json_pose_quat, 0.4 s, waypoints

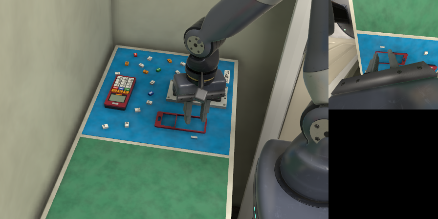R 325 -132 72, 0 0 -100, 93 36 0, 28. Base. Camera 318 643 772, 8 -74 -66, -99 -15 5
{"arm": {"position": [0.325, -0.132, 0.072], "rotation": [0.000, -0.564, -0.826, 0.003], "gripper": 0.028}, "base": [0.000, 0.000, 0.000]}

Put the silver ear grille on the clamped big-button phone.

{"arm": {"position": [0.321, -0.132, 0.022], "rotation": [-0.003, -0.716, -0.698, 0.002]}, "base": [0.000, 0.000, 0.001]}
